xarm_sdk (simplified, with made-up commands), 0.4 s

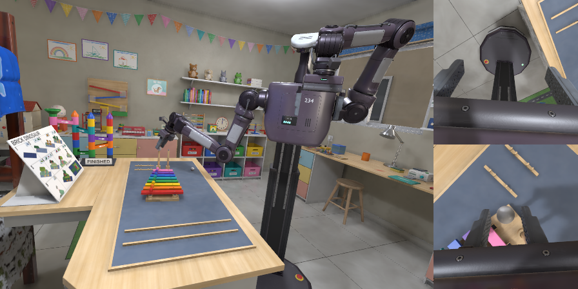R 7 -743 181, -6 -50 -86, -99 12 0, 40. L 375 26 472, 0 0 -100, 0 -100 0, 110. Base. Camera 1135 -108 484, -95 -24 -20, -26 96 10
right.set_servo_cartesian([6.7, -742.7, 180.6, 179.8, -30.3, -96.9])
right.set_gripper_position(310)
left.set_servo_cartesian([374.8, 26.1, 471.8, -179.9, 0.2, 0.0])
left.set_gripper_position(850)
base.move(0.0, 0.0, 0.0)

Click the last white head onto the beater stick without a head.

right.set_servo_cartesian([-36.4, -695.1, 198.8, 180.2, -32.3, -116.7])
left.set_servo_cartesian([374.4, 26.4, 471.8, -180.0, 0.1, 0.0])
base.move(0.1, -0.1, 0.0)
